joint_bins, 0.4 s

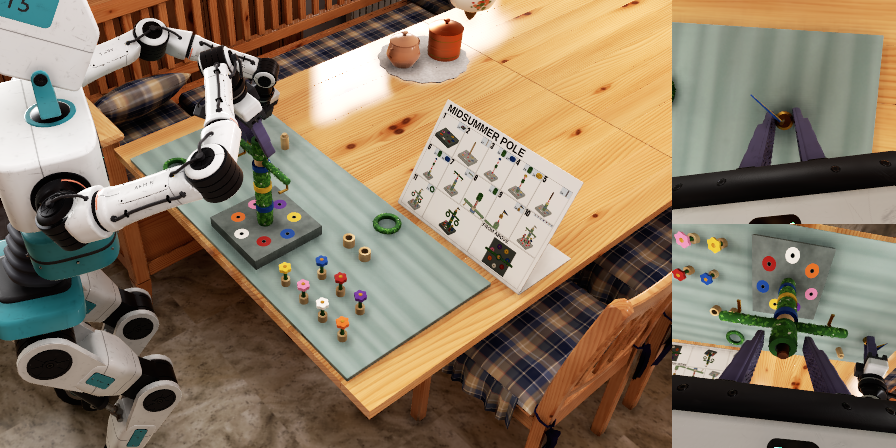R joints 114 25 -89 99 96 -87 59, 492 -47 283, 33 10 -94, -28 96 0, 60. L joints 95 23 -123 53 103 -86 -34, 561 323 33, -18 29 -94, 87 49 -1, 27. Torso joints 277. Base. Camera 96 -1437 1351, 29 68 -68, 92 -39 0

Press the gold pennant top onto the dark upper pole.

128 129 128 132 128 128 131 119 129 128 129 128 128 126 129 2 128 128 128 128
